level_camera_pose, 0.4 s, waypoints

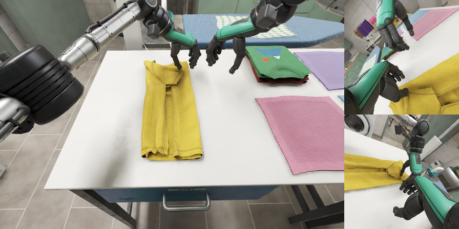R 145 272 419, 0 100 -1, -77 0 64, 50, tips 15 14 124, 21 80 125, 4 79 125, -13 80 122, -28 82 110. L 48 328 506, 10 99 4, -99 11 -11, 27, tips 15 -26 124, 21 -68 126, 4 -68 125, -13 -69 122, -28 -71 109. Base. Head 0 42. Camera 1283, 0 76 65, 100 0 0
R536568355500600499423500564050t500500500i500500500m500500500r500500500l500500500 L512582376510599504401511489027t500500500i500500500m500500500r500500500l500500500 B500500500 E500500

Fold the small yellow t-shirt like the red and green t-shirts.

R536568355500600499423500564053t500498500i500501500m500502500r500502500l500502500 L509574375510599503404511476041t500507500i500493500m500493500r500494500l500494500
